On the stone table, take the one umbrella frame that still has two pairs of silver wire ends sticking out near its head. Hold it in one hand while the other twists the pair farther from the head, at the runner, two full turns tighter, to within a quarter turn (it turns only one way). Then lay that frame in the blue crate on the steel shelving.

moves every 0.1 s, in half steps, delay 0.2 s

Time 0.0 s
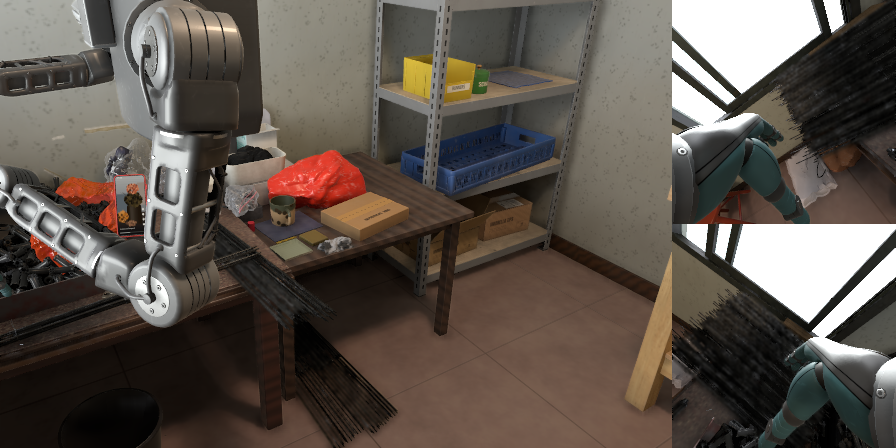C527 R292619521501600499415500448096t515488623i521606624m504606625r487607622e372570602 L341642447500600499586500552096t515512623i521394624m504394625r487393622e442614418

hold
B497500500
B489500500
B479500500
B468500500
B458500500
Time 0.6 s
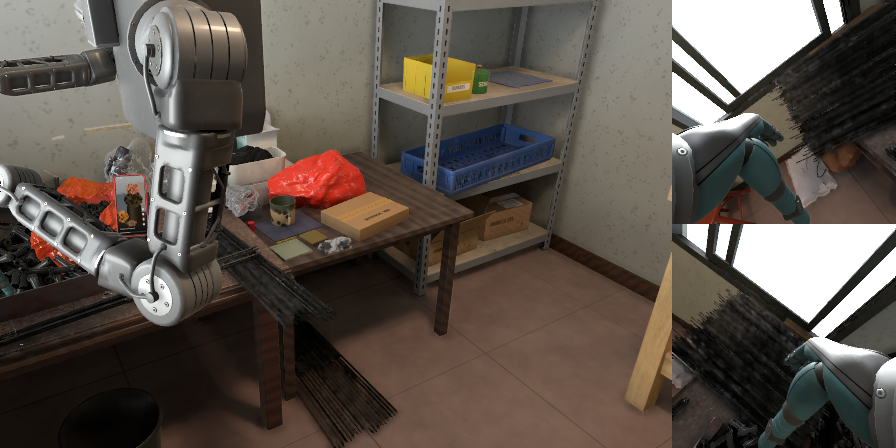C527 R295619523500600499415500448096t515488623i521606624m504606625r487607622e376570604 L344642449500600499586500552096t515512623i521394624m504394625r487393622e446614420

B450500500
B443500499
B438500499
B435500500
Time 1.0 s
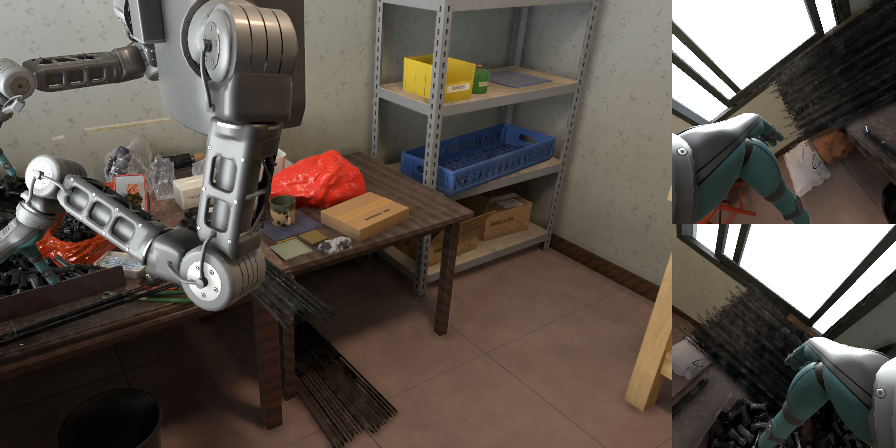C527 R313619534501600499415500448096t515488623i521606624m504606625r487607622e394570615 L362642461500600499586500552096t515512623i521394624m504394625r487393622e464614431

B433500500
B433500500
B435500499
B439500499
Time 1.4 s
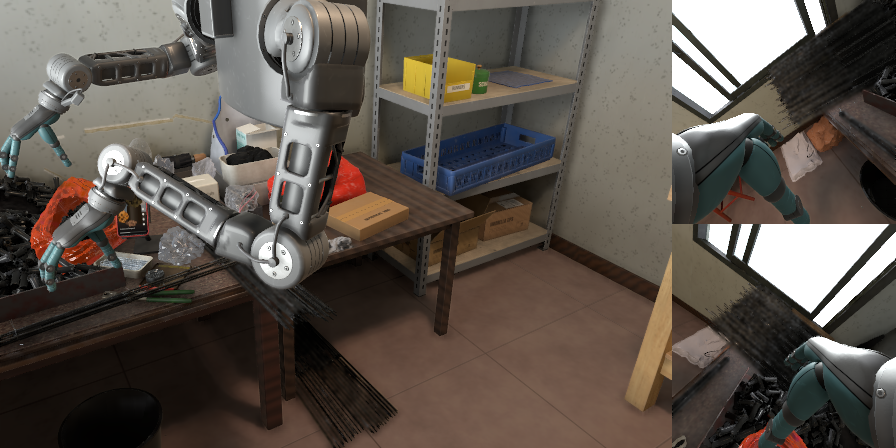C527 R338619550501600499415500448096t515488623i521606624m504606625r487607622e419570631 L388642476500600499586500552096t515512623i521394624m504394625r487393622e488614447

B444499500
B451499500
B459500500
B469500500
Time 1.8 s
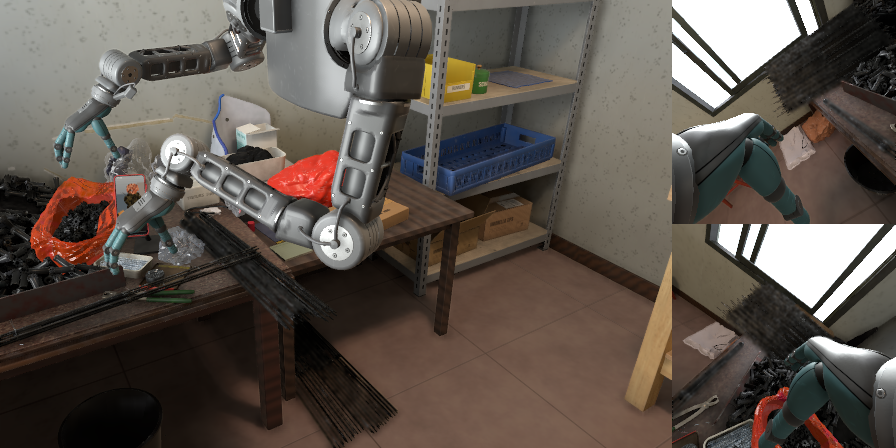C527 R360619563501600499414500448096t515488623i521606624m504606625r487607622e440570644 L409643490500600499586500552096t515512623i521394624m504394625r487393622e510614460

B479500500
B490500500
hold
hold
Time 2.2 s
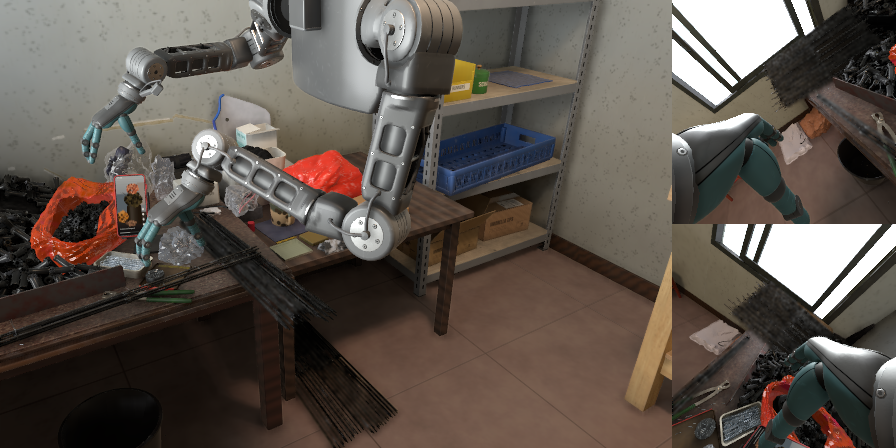C527 R369619568501600499414500448096t515488623i521606624m504606625r487607622e449570649 L418643495500600499586500552096t515512623i521394624m504394625r487393622e518614465

hold
hold
hold
hold
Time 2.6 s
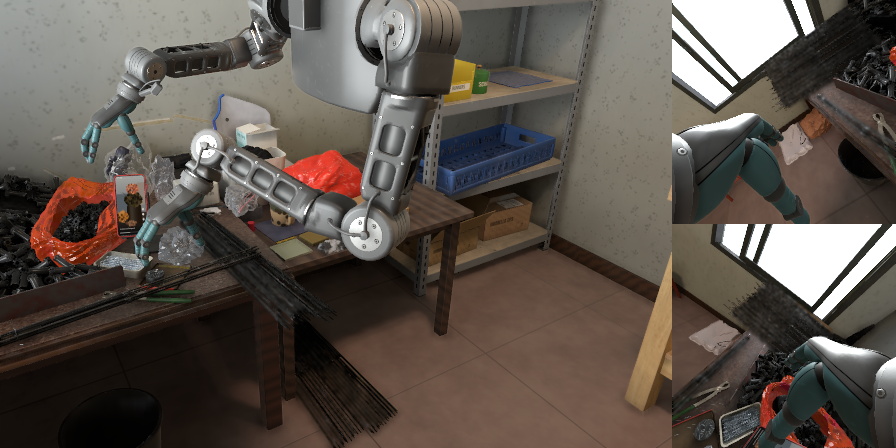C527 R368619568501600499414500448096t515488623i521606624m504606625r487607622e448570649 L417642494500600499586500552096t515512623i521394624m504394625r487393622e518614465

hold
Lm500502500
Li498500500m500519499r500511501
Li496500500m500544485r500542494
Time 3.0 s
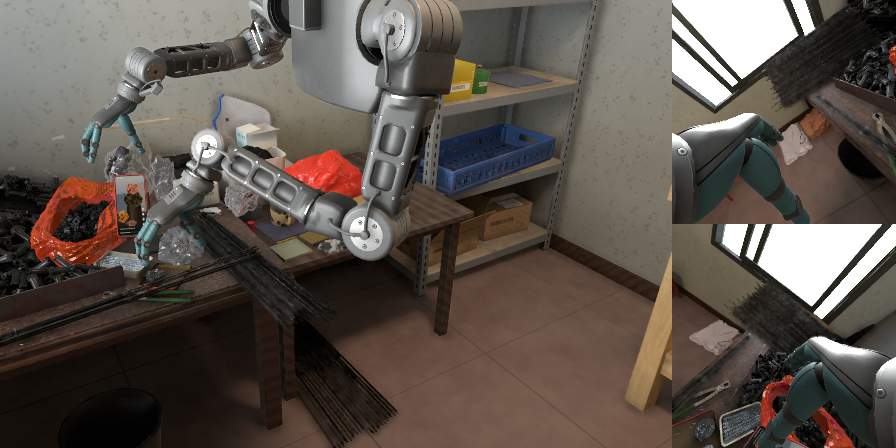C527 R368619568501600499414500448096t515488623i521606624m504606625r487607622e449570649 L417642494500600499586500552096t515512623i521394624m504394625r487393622e518614465

Li495500500m502555462r502564467
Lm502542456r503552448
Li498500500m502518468r503524455
Lr501503475
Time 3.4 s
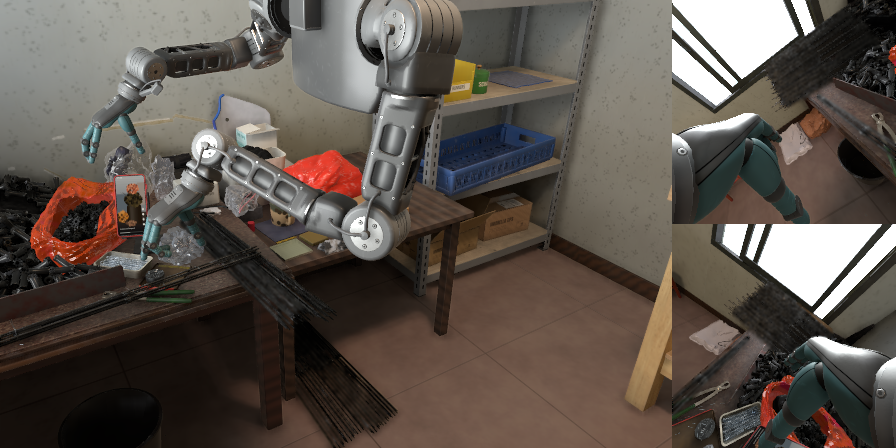C527 R368619568501600499414500448096t515488623i521606624m504606625r487607622e449570649 L417642494500600499586500552073t515512623i516395624m505452592r489457592e518614465

Lm500501494r500500492
Rt500501500i500499500m500499500r500499500 Lt500499500i500501500m500500496r500500496
R499510490500506500500t500512501i500488501m500488500r500488500 L501506496500504500500t500488501i500511501
R495526474500518500500t500511501i500487501 L501516487500512500500t500486501i500512501m500500498
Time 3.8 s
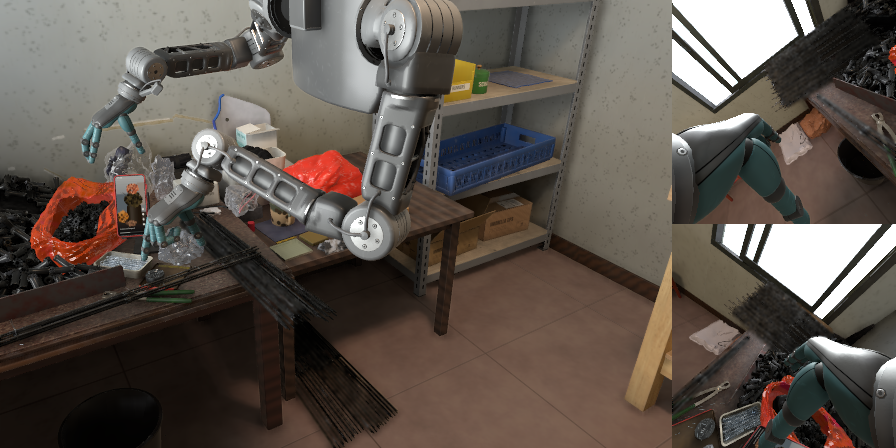C527 R368619568501600499414500448096t515488623i521605624m504606625r487606622e449570649 L417642494500600499586500552071t515512623i516395624m506456576r490460567e518614465

R492544456500530500500t500515501i500487501m500488500r500489500 L500526477500518500500t500486499i499515495
R491560442500540500500t500513500i500488500m500488500r500488500 L500532469500524500500t500489493i500514488
R490570432500548500500t500512500i500489500m500488500r500488500 L501540465500532500500t500487485i500514483
R490574424500554500500t500505500i500499500m500499500r500494500 L500548461500536500500t500490485i501511488
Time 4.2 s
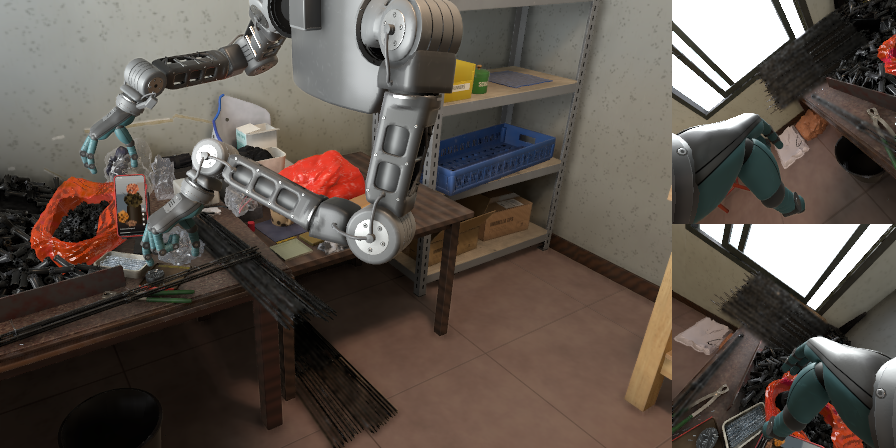C527 R366628560501600500406501467070t515505625i521589626m504591625r488592622e442578643 L417648490500600499592500540044t515495622i515415620m506456574r490460566e521614459

R491574422502554501500t501519498i500491499m500495499r500495500 L501552458502538499500t501489489i501510494
R490570426504554501500t500507500i500495500m500497500 L502552460502540499500t501495497i500499500
R490570430506554498500t501520497i500486499m500491499 L500552461501540502500t501492497i501505498m500500498r500499499
R490570430506556498500t499492500i500503500m500498500 L500552461502540501500t501496499i501504500m501500500r500499500
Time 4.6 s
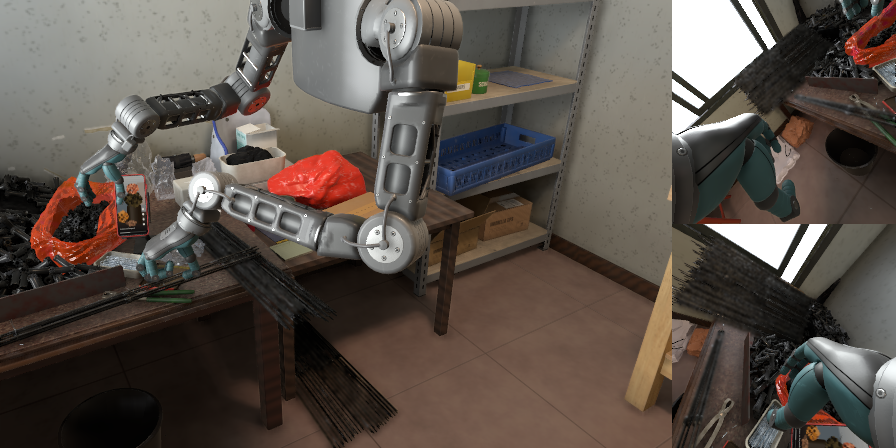C527 R364644544501600501400501508046t516520624i521579625m504583625r488583622e439600618 L417658482501600499599500512025t516481608i516427608m506456574r490460566e524611446

R492568432506556500500t500491501 L499552459502538499500t500497499m500500501
R492568432504554501500i500507500 L501552456502538499500t500499500m500500501r500500501
R495572441504554501500 L500552461502538499500t500499500
R502576452504554499500t500498500 L500550461500538500500i500502499
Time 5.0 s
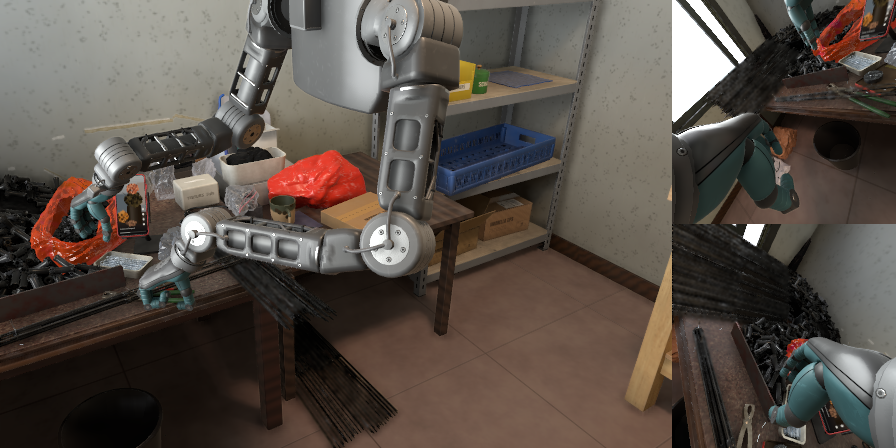C527 R362660529503600504412501548052t515514625i521581625m504581625r488582622e438610588 L417670473500600500599500483019t517477607i517431608m506456574r490459566e524606434

R511578464502552499500 L501544465500534500500t500492497i501509496m500500498r500500498
R514576474500550500500 L500538471502528499500t500499500i500499500m500501500r500501500
R514564484500540500500 L501530479502522499500m500500501
R512546491500528500500 L500522484502516499500i499495502m500500501r500500501
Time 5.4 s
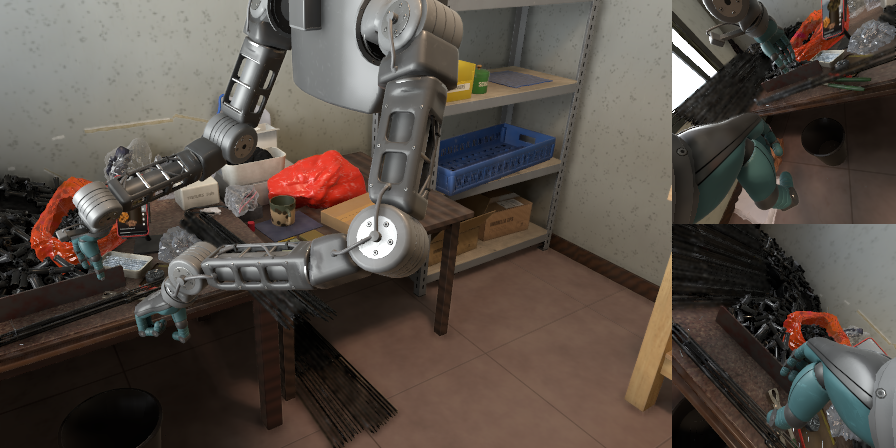C527 R363676520505600504438500578054t515512625i521581625m504581625r488582622e437608565 L417680465500600500591500459011t517472605i518436606m506457573r490460565e518600426

R508526498500516500500 L500512492500510500500
R504510499 L501504498t500501500
hold
hold
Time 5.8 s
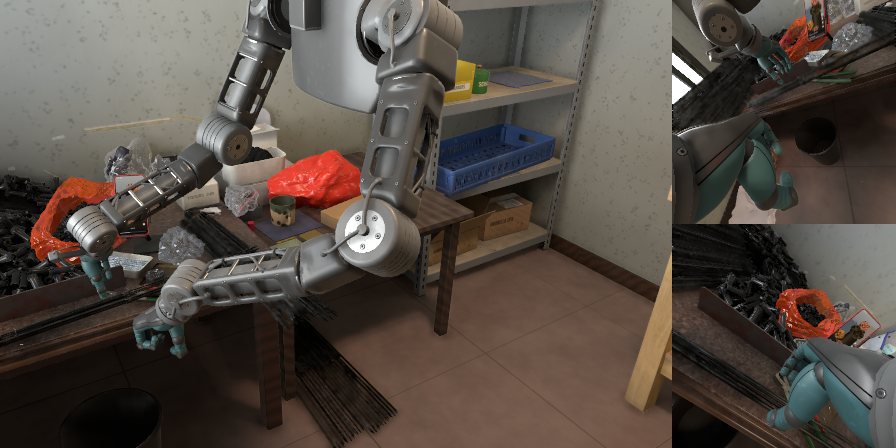C527 R365683519506600503449500586054t515512625i521581625m504581625r488582622e436606558 L416683462500600500587500451017t517475606i517431608m506457574r490460566e516598424

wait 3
R499502502
hold
R498500501
hold
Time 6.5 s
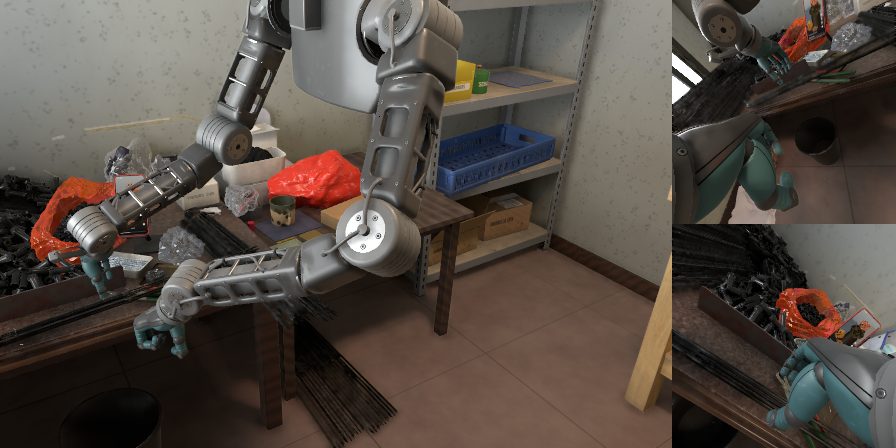C527 R365683519506600503449500586054t515512625i521581625m504581625r488582622e436606558 L417683462500600500587500451017t517476606i517431608m506457574r490460566e516598424

hold
R499518502502502499500t500501500m500499500r500496500
R497536503t500506499i500497500
R497542503t500504500i500496500m500496500
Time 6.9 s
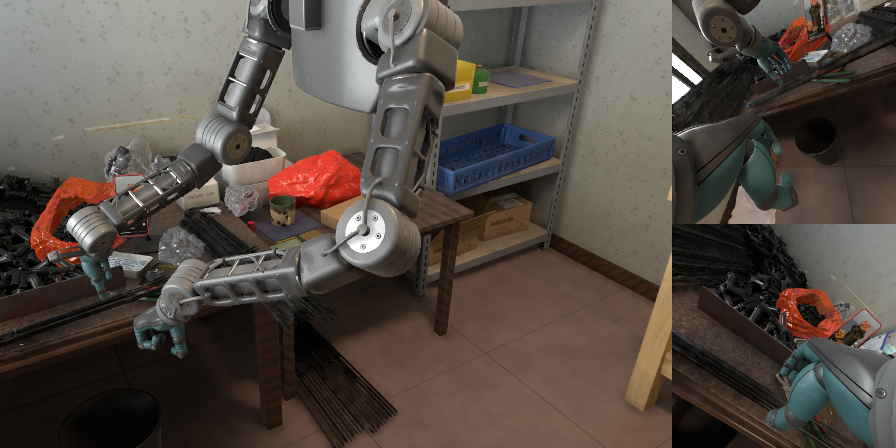C527 R365684519506600503450500586054t515512625i521581625m504581625r488581622e435606557 L417683462500600500587500451017t517476606i517431608m506457574r490460566e516598424

R499538502t500507499i500496500m500498500
R502534501t500500501i500498500m500498500
R502528501t500507500i500496500m500499500
R501516502t500498500i500500501
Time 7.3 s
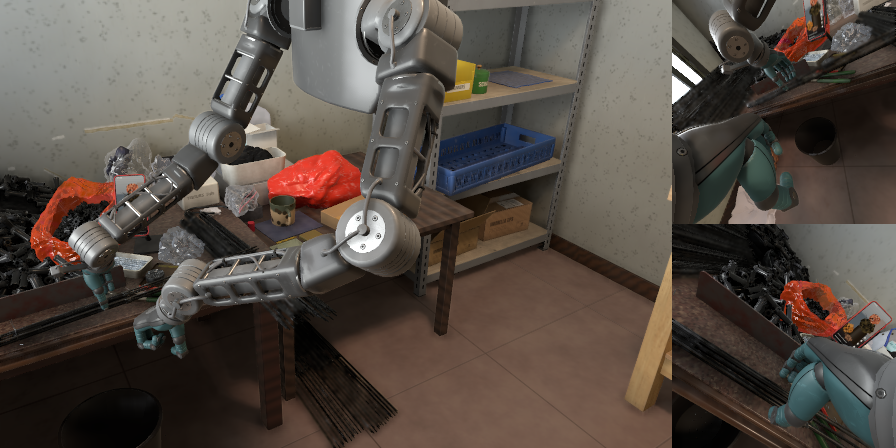C527 R364693520506600504450500587045t515518624i521577625m504578625r488578622e432603552 L417683462500600500587500451017t517476606i517431608m506457574r490460566e516598424

Ri500501500
R500500500
Rt500504500i500494499m500496500r500495500
Rt500504500i500495500
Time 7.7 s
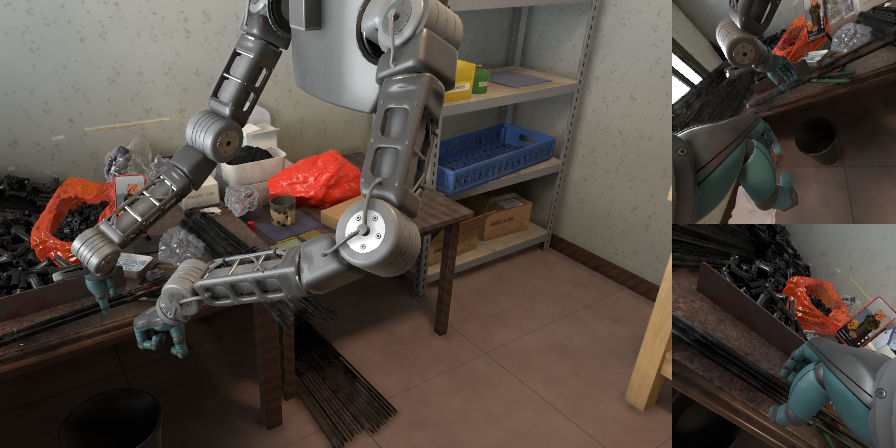C527 R364695520506600504450500587045t515517624i521577625m504578625r488578622e432602551 L417683462500600500587500451017t517476606i517431608m506457574r490460566e516598424

Rt500504500i500495500m500496500r500495500
Rt500504500i500496500m500496500r500494500
Ri500495500m500496500r500494500
Rt500503500m500496500r500494500
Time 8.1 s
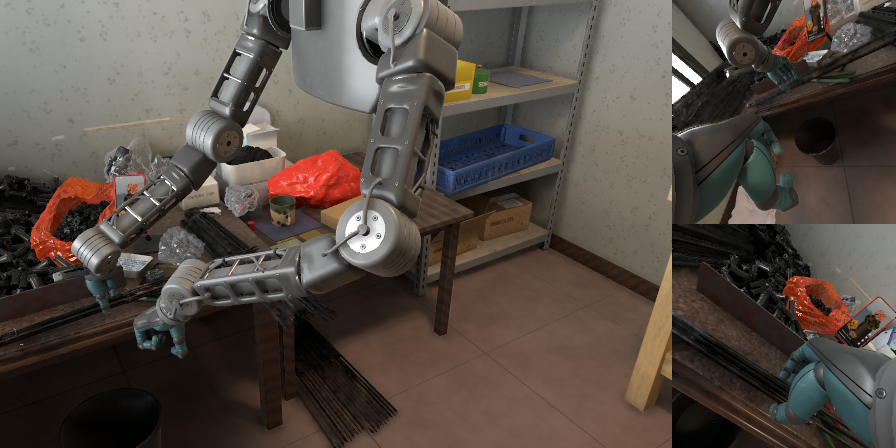C527 R365695520506600504450500587036t515522624i521571625m504573625r488572622e432602551 L417683462500600500587500451017t517476606i517431608m506457574r490460566e516598424

Rt500503500i500496500m500496500r500494500
Rt500504500i500495500m500496500r500494500
Rt500499500m500496500r500499500
Ri500501500m500496500
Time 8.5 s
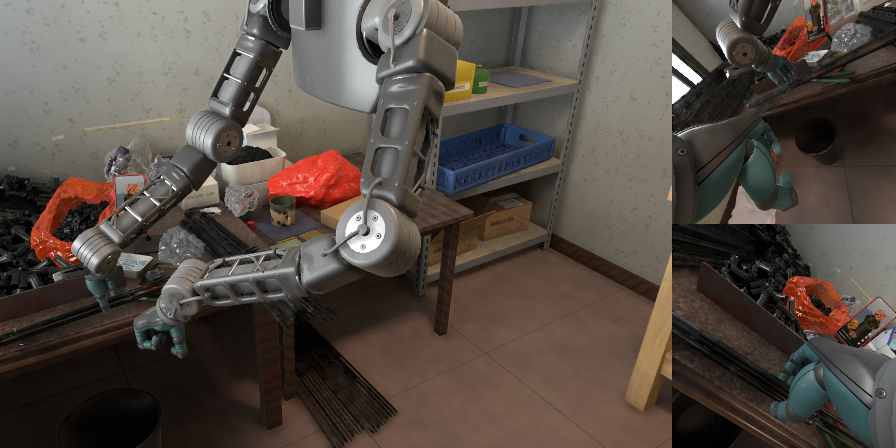C527 R365695520506600504450500587028t515523624i521566625m504568625r487566622e432602551 L417683462500600500587500451017t517476606i517431608m506457574r490460566e516598424

Ri500501500m500496501r500501499
Rm500496500
Rt500509499i500495499m500499499r500498499
Rt501517497i500491498m500498498
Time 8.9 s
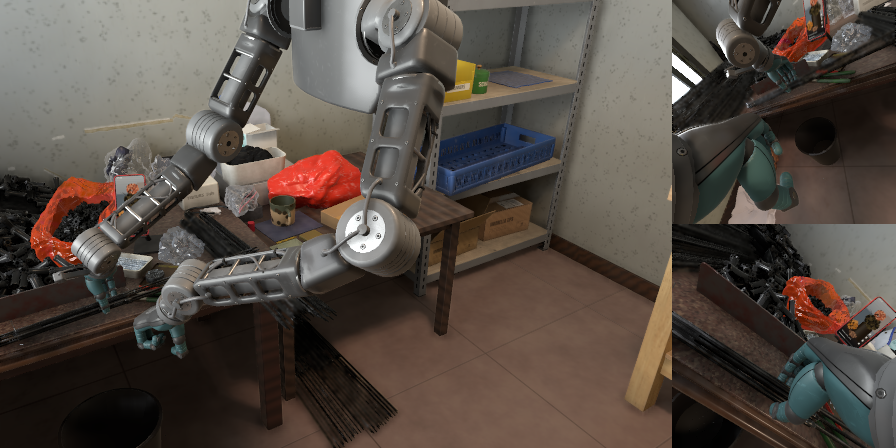C527 R364695520506600504450500587029t515522624i521566626m504564626r487566622e432602551 L416683462500600500587500451017t517476606i517431608m506457574r490460566e516598424

Rt502523494i499488496m500496497
Ri499489497r500498500
Ri499488496m500493498
Rr500497499
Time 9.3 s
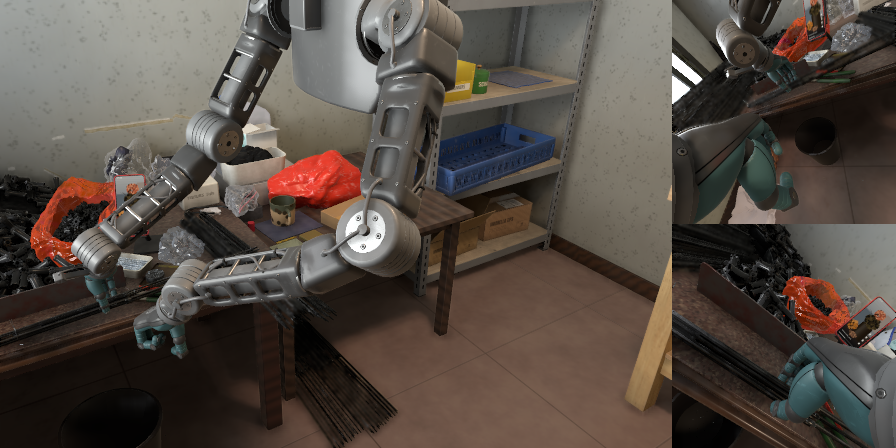C527 R365695520506600504450500587025t515525624i521564625m504565625r487565621e432602551 L417683462500600500587500451017t517476606i517431608m506457574r490460566e516598424

Rt501520495
R500498500 L500498500500502500500
R500486500 L501490498500512500500
R500472500 L505478495500526500500
R498458499 L506462492502540499500
